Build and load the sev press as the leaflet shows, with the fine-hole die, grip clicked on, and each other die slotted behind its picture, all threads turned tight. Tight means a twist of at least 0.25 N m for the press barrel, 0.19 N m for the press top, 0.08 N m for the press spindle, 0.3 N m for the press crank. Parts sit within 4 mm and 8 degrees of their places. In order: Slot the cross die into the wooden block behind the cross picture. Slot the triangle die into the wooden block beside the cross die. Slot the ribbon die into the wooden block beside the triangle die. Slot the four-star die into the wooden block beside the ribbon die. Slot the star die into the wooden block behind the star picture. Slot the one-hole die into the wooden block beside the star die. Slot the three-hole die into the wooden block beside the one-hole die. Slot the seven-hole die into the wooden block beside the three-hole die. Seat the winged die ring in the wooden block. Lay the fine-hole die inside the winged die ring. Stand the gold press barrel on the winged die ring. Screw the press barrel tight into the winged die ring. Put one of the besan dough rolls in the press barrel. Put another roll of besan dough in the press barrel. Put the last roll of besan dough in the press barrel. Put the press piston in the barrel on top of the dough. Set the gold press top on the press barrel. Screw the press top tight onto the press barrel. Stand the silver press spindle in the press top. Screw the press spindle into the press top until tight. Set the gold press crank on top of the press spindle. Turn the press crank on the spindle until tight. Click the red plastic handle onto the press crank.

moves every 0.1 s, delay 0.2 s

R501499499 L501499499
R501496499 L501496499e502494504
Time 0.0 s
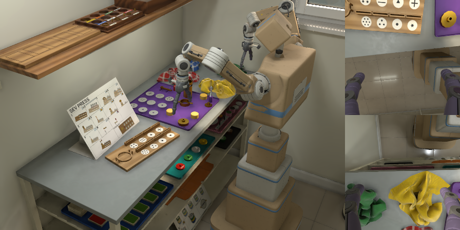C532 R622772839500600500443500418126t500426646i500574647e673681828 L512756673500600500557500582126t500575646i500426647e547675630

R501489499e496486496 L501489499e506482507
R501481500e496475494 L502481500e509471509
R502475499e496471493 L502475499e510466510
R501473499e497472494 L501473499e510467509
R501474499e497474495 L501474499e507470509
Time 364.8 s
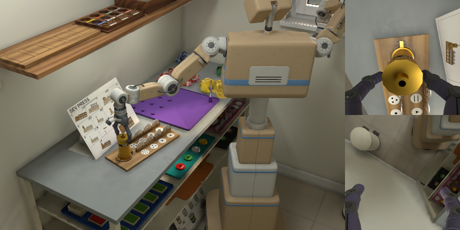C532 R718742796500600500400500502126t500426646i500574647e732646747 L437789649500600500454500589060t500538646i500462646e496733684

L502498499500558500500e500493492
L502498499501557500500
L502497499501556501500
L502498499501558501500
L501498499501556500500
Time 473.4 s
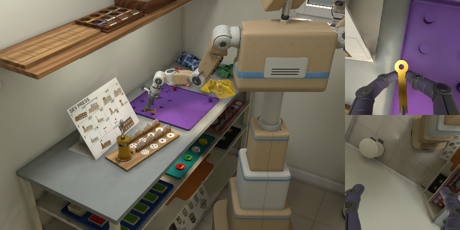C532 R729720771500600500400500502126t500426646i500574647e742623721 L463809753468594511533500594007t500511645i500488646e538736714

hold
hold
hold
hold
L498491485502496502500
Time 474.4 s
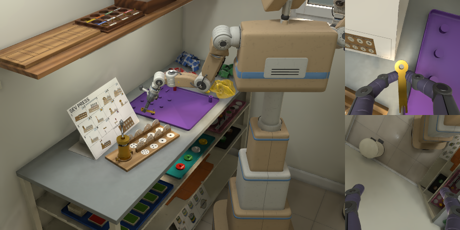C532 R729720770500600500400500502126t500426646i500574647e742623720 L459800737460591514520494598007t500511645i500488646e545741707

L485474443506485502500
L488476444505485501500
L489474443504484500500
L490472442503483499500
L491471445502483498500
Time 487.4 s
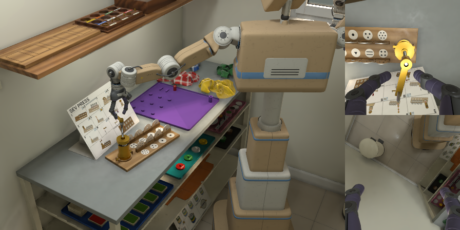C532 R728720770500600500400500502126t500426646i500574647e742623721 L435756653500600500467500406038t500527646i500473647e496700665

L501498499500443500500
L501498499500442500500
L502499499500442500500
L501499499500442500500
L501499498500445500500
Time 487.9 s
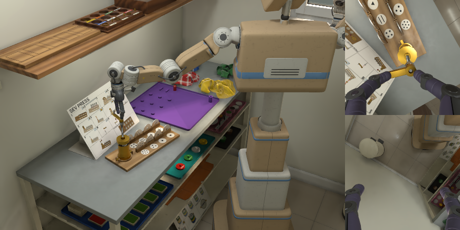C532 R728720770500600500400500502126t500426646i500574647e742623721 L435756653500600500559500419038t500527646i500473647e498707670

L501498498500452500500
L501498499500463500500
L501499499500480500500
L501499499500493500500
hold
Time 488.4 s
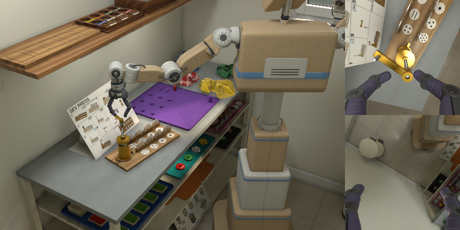C532 R728720770500600500400500502126t500426646i500574647e742623721 L435756653500600500598500483038t500527646i500473647e499709671

hold
L499504501500497501500
L497510502500494501500
L497512501500496500500
L499510500
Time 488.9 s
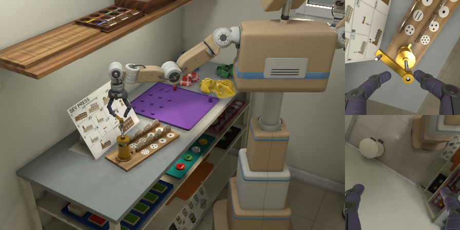C532 R728720770500600500400500502126t500426646i500574647e742623721 L435758654500600500599500488038t500527646i500473647e499709671

L500506499
L500501498500503500500
L503498499500517501500
L506498502501533501500
L510499502500546500500
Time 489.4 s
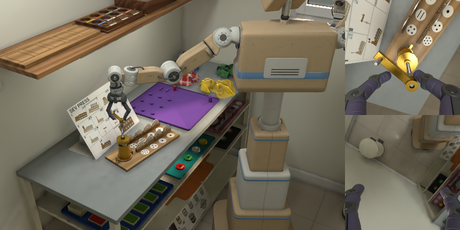C532 R728720770500600500400500502126t500426646i500574647e742623721 L434762654500600500596500472038t500527646i500473647e499709671

L512499501500554500500i500501500
L512499499500558500500e501502498
L512499496500559500500i500502500
L511498494500557499500
L510499492500557499500
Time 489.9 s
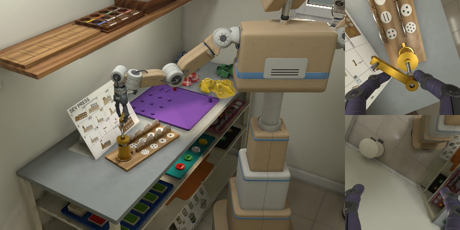C532 R728720770500600500400500502126t500426646i500574647e742624721 L439762654499600500537500407038t500527646i500472647e501712671

L509499490500559500500
L507499489500558500500i500503500
L504498488500558500500
L502498488500558500500
L499499489500557500500i500503499
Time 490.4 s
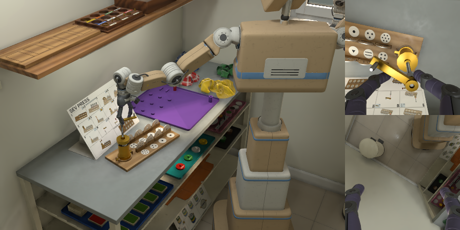C532 R728720770500600500400500502126t500426646i500574647e742624721 L442762650500600500435500424038t500527646i500472647e500707665

L497499489500556500500
L496498491500548500500
L496498493500537501500
L498498496500522501500
hold
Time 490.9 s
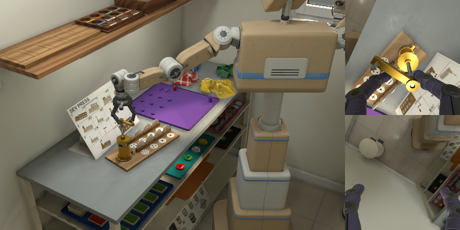C532 R728720770500600500400500502126t500426646i500574647e742624721 L441762645501600500400500506037t500527646i500473647e498696657

hold
hold
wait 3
Lt500501500
Lt500501499e502510505
Li500501500e503517508
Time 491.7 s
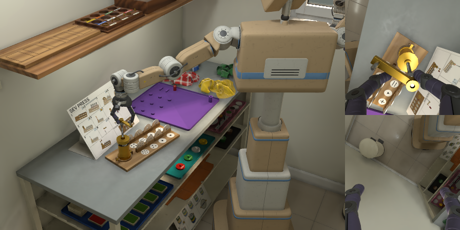C532 R728720770500600500400500502126t500426646i500574647e742624721 L440762645500600500401500513037t500527646i500474646e498696656

L501499499e503517509
Lt500499501e502511507
Lt500499501
hold
hold
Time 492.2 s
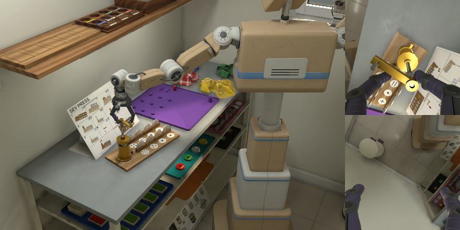C532 R728720770500600500400500502126t500426646i500574647e742623721 L440762645500600500401500513037t500527646i500473647e500702660

L501491498
L501485498500498500500
L500485498500494500500
L500488498500488500500
L500492498500476500500i500499500e500507507
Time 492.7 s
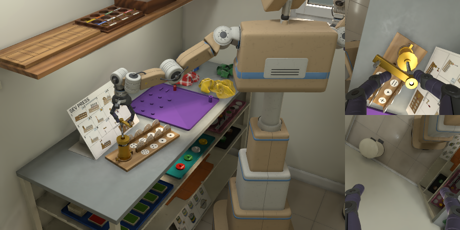C532 R728720770500600500400500502126t500426646i500574647e742623721 L440758645500600500401500510037t500527646i500474647e499701660

L501496499500464500500
L502499499500453500500
L501499499500445500500
L501499499500442499500
L501498499500441499500
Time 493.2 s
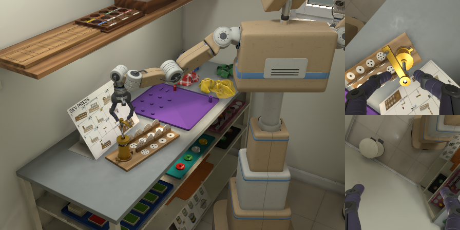C532 R728720770500600500400500502126t500426646i500574647e742623721 L440756644500600500413500450037t500527646i500473647e500706664

L501499499500442500500
L501499499500442500500
L501499499500442500500
L502499499500441500500
L501498499500442500500
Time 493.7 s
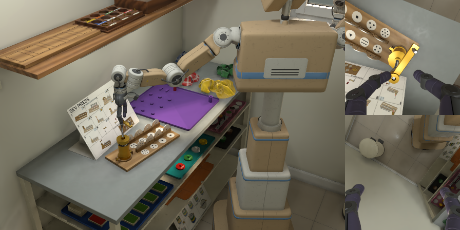C532 R728720770500600500400500502126t500426646i500574647e742623721 L440756645500600501506501400037t500527646i500473647e501710667

L501498499500442500500
L501499499500442500500
L501499499500442500500
L501498499500442500500
L501498499500442500500
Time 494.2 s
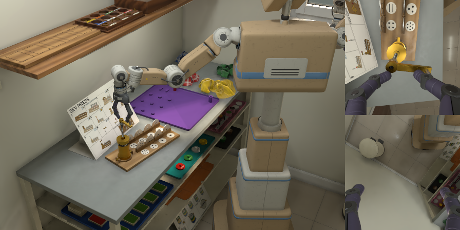C532 R728720770500600500400500502126t500426646i500574647e742623721 L440756645500600500595500470037t500527646i500473647e502711667

L502499499500441500500
L502499499501442500500
L501498499501441500500
L501498499500441499500
L501498499500442499500
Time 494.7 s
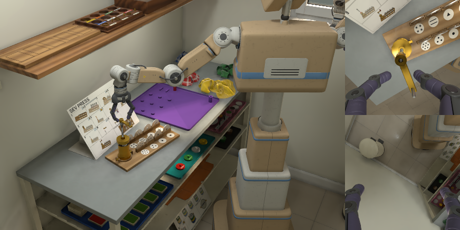C532 R728720770500600500400500502126t500426646i500574647e742623721 L440756645500600501570500571037t500527646i500473647e500709667

L501498499500442500500
L501498499500441500500
L501498499500442500500
L501498499500442499500
L501499499500441499500
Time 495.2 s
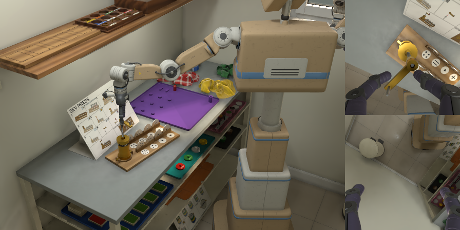C532 R728720770500600500400500502126t500426646i500574647e742623721 L440756645500600501480499598037t500527646i500473647e496701669

L501498499500441499500
L502498499499442500500
L502498499499452500500
L501498499500462500500
L501498499500479499500
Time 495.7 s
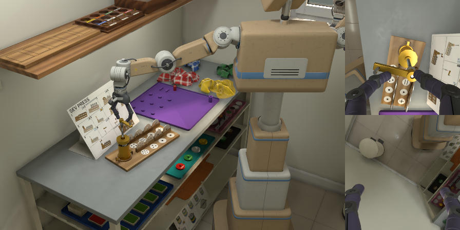C532 R728720770500600500400500502126t500426646i500574647e742623721 L440756645499600500402499521037t500527646i500473647e492693672

hold
hold
hold
L502505500500498501500
L504511501500496501500
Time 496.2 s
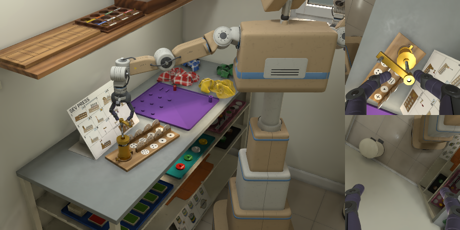C532 R728720770500600500400500502126t500426646i500574647e742623721 L440756645500600500400500503037t500527646i500473647e491692672

L503512500
L502510500
L502506500
L502501499500503500500
L500499498500516500500
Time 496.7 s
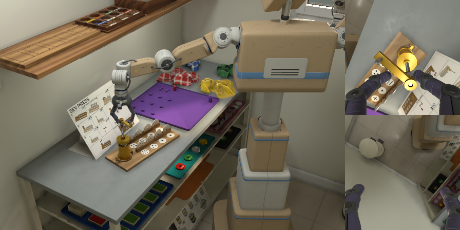C532 R728720770500600500400500502126t500426646i500574647e742623721 L441762645500600500400500499037t500527646i500473647e492695673

L497498496500532500500
L494499495500546500500
L492499495500554500500i500501500
L490498497500557501500
L490498499501556501500
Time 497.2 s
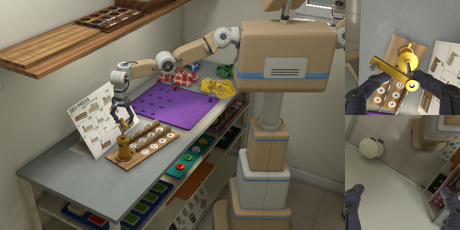C532 R728720770500600500400500502126t500426646i500574647e742623721 L438762644501600500419501559038t500527646i500472647e493697672

L491499502501557501500i500502500
L491499504501557501500t500500499
L492499506500557501500
L494498507500557501500
L497499509501556501500i500502499
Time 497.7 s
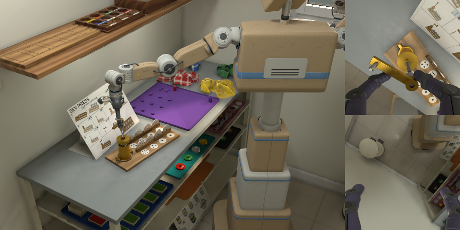C532 R728720770500600500400500502126t500426646i500574647e742623721 L433762646501600500502500600038t500528646i500472647e494699670

L499499509501557501500
L501498509501557501500
L504498509501557500500
L506499509501557500500t500500501i500502500
L508499508501558500500
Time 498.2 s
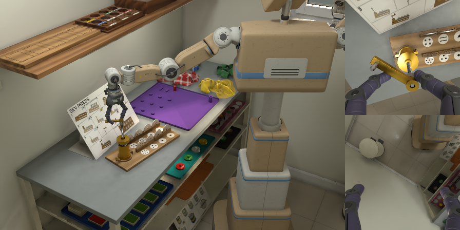C532 R728720770500600500400500502126t500426646i500574647e742623721 L432762651500600499593500538038t500528646i500473646e497705670

L510499506501556500500
L511498504501556500500t500499500
L512499502500557500500
L513499500500558500500
L513499497500557499500e500497496
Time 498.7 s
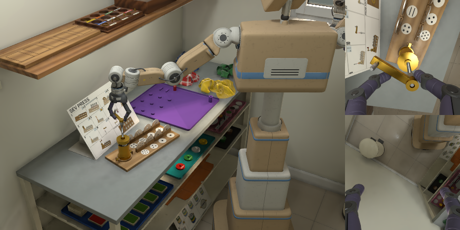C532 R728720770500600500400500502126t500426646i500574647e742623721 L436762655499600500584501446038t500528646i500473647e500711671

L511499495500556499500
L510499493500556499500i500503499
L509499491500558500500
L507498490500557500500
L505498489500558500500
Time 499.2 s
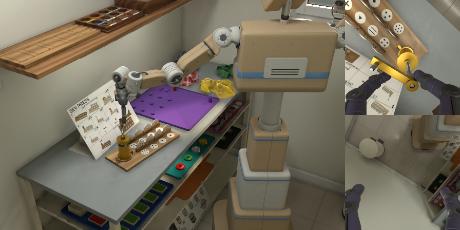C532 R728720770500600500400500502126t500426646i500574647e742623721 L441762653500600500494500400037t500527646i500473646e500709668

L503498488500557499500
L501498488500557500500
L498498489500557500500i500502500
L496499490500556500500
L496499491500547500500
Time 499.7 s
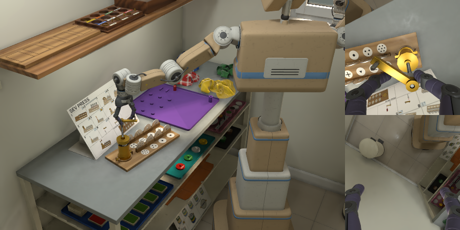C532 R728720770500600500400500502126t500426646i500574647e742623721 L442762648500600500409500458037t500527646i500473646e499699658

L496498494500536501500
L497498496500520501500
L499498498500507501500t500500499
hold
hold
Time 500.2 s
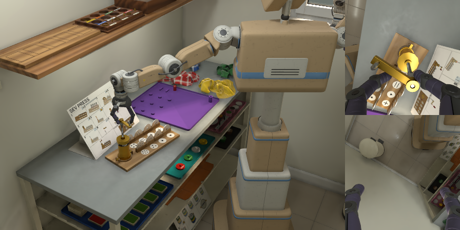C532 R728720770500600500400500502126t500426646i500574647e742623721 L440762645500600500402500522037t500527646i500474647e498693656

L501492499i500501500
L501485499500499500500t500500501
L500484500500495500500
L500487500501488500500e496481497
L500492500501476500500i500499500e496483498
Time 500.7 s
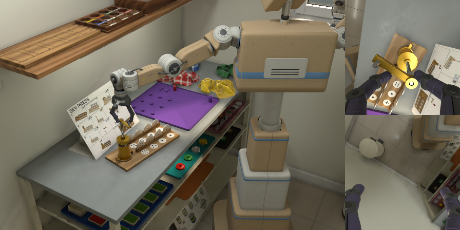C532 R728720770500600500400500502126t500426646i500574647e742623721 L440759645500600500402500520037t500527646i500474647e497691656

L501496500500465500500e498493500
L501498500500454500500
L502498499500446499500
L502498499501443499500e500499500
L501499499500442500500
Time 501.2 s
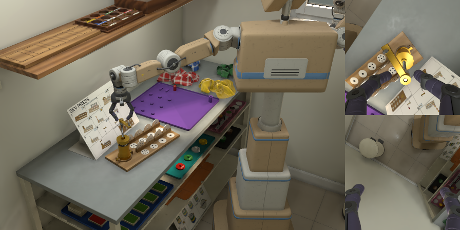C532 R728720770500600500400500502126t500426646i500574647e742624721 L439756645500600500413500450037t500527646i500473647e496687655

L501499499500442500500e500499500
L502499499500442500500
L502498500500443500500e499499501
L501498500500443500500
L501498499501442500500e500498499
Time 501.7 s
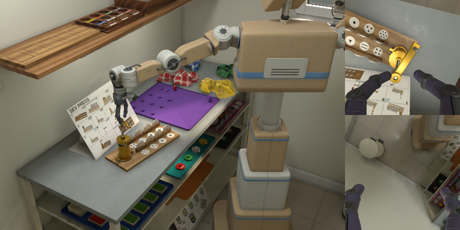C532 R728720770500600500400500502126t500426646i500574647e742623721 L439756645500600500492500400037t500527646i500473647e496687655

L502498499501442500500
L502499499500442500500e500500500
L501499499500444500500
L501498499500452500500e500499500
L502498499500463500500
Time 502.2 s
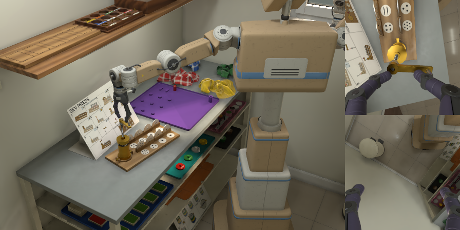C532 R728720770500600500400500502126t500426646i500574647e742623721 L439756645500600500584500445037t500527646i500473647e496687655

L502498499500479500500
L501499499
hold
hold
L503504499500497500500
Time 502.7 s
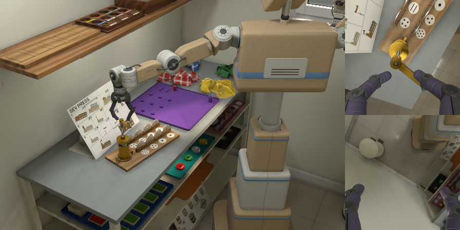C532 R728720770500600500400500502126t500426646i500574647e742623721 L439756645500600500599500488037t500527646i500473647e496687655

L504510499500494500500
L503512499e504514500
L502510499e503513501
L502506500
L503501500500502500500
